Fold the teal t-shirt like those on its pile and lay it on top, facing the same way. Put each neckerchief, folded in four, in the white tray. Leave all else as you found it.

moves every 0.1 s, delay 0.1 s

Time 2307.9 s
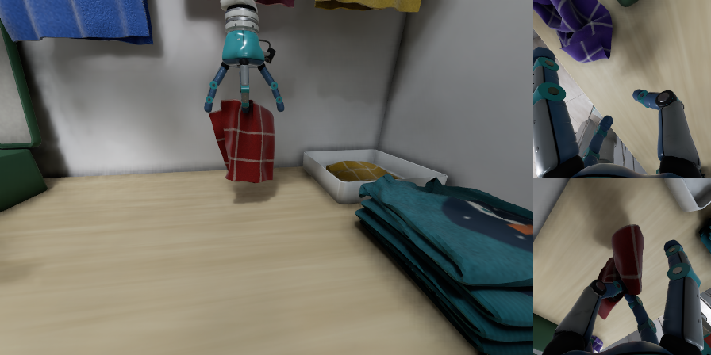C522 R490503356500600500514500401000t500497621i576500622m500510621r425500622e552440319 L397515279500600500459500591043t500529623i596500608m500472623r404500608e368451213 E475522

hold
hold
hold
hold
hold
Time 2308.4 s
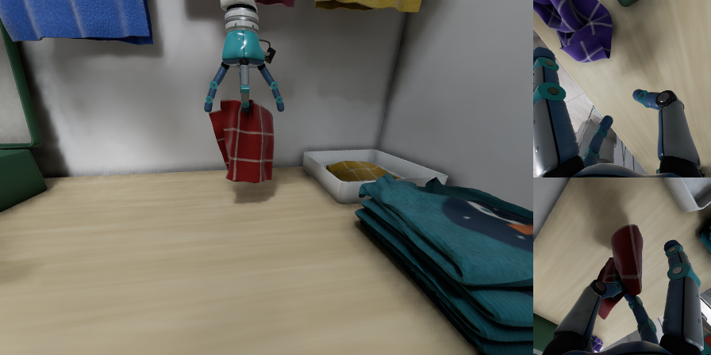C522 R490503356500600500514500401000t500497621i576500622m500510621r425500622e552440319 L397515279500600500459500591043t500529623i596500608m500472623r404500608e368451213 E475522

hold
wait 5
R502499501500503500500
R503499503500506500500
R505498506500509500500
R506498507500511500500
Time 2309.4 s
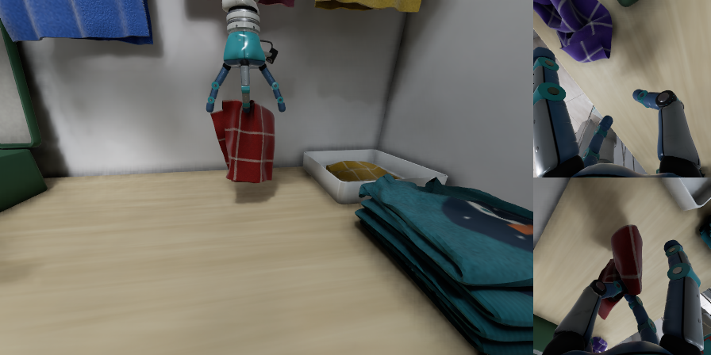C522 R490503357500600499508499400000t500497621i576500622m500510621r425500622e552440319 L397515279500600500459500591043t500529623i596500608m500472623r404500608e368451213 E475522

R508499508500513500500
R508500509500515500500
R508500510500516500500
R509499510501515500500
R510501509500515500500
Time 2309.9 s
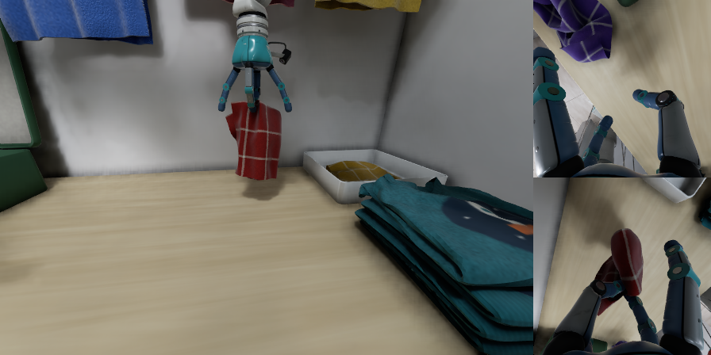C522 R494503363500600499481499402000t500498621i575500622m500510621r425500622e552441320 L397515279500600500459500591043t500529623i596500608m500472623r404500608e368451213 E475522

R509500509500515500500e500500500
R509501508500515500500e500499500
R509499508501515500500
R510500508500515500500
R510501508500515500500
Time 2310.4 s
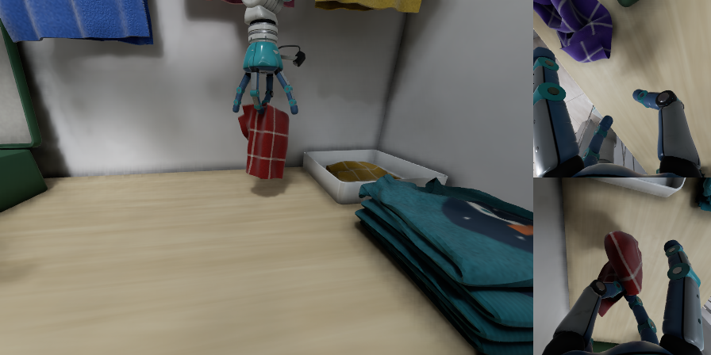C522 R499505368500600500454500411000t500498621i575500622m500510621r425500622e553441320 L397515279500600500459500591043t500529623i596500608m500472623r404500608e368451213 E475522

R510501508500516500500
R510501508500516500500
R510501507500515500500
R509501507500515500500
R509501507500515500500
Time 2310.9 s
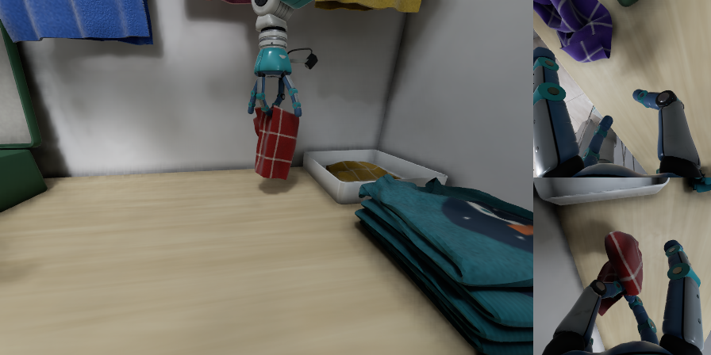C522 R505506373500600499430500429000t500498621i575500622m500510621r425500622e555442321 L397515279500600500459500591043t500529623i596500608m500472623r404500608e368451213 E475522

R509501507500515500500
R509502507500515500500
R509503507500515500500
R510503507501515499500
R511503506500515499500
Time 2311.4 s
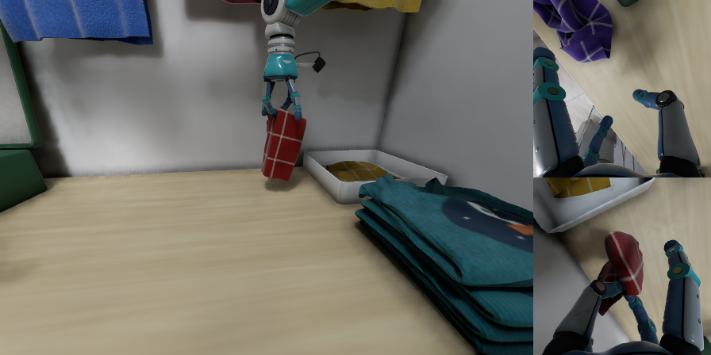C522 R509508377500600500412500452000t500498621i575500622m500510621r425500622e556444322 L397515279500600500459500591043t500529623i596500608m500472623r404500608e368451213 E475522

R511503505500515500500
R512503505500515501500
R514502505500514500500
R516502505500512500500
R518503504500508500500
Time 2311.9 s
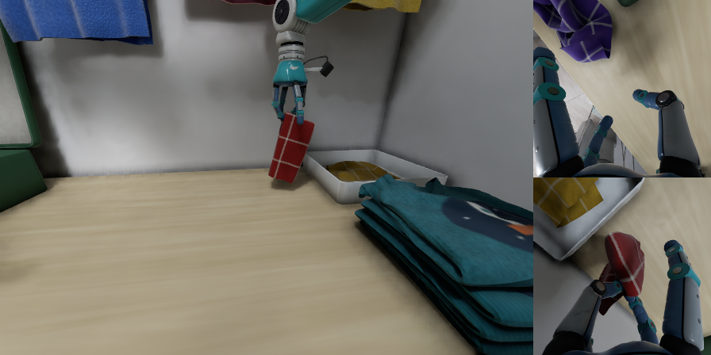C522 R516510380500600499402500478000t500498621i575500622m500510621r425500622e558445322 L397515279500600500459500591043t500529623i596500608m500472623r404500608e368451213 E475522

R522504504501505500500
R524503504501503500500
R525501503500503500500
R525501503
R524500503
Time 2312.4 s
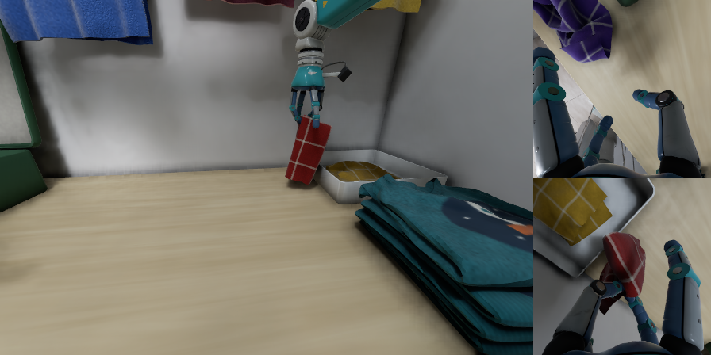C522 R528513383500600500401500487000t500497621i575500622m500510621r425500622e566445323 L397515279500600500459500591043t500529623i596500608m500472623r404500608e368451213 E475522

R524499502
R524499502
R524499502
R524500502
R524501503500500499500
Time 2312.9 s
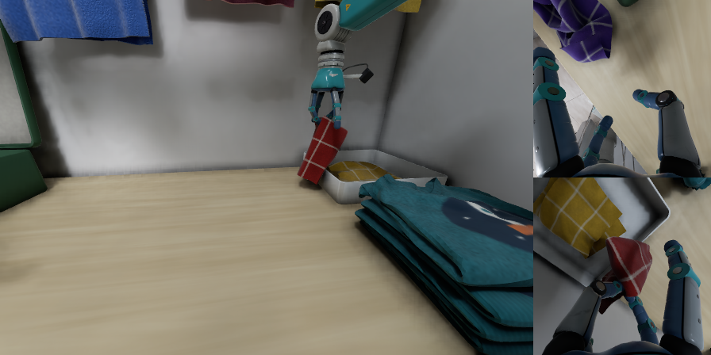C522 R542513385500600500401500487000t500497621i575500622m500510621r425500622e575445322 L397515279500600500459500591043t500529623i596500608m500472623r404500608e368451213 E475522

R523502503500500498500
R521503502500500498500
R519504501500500498500
R515504501
R510502501501500499500
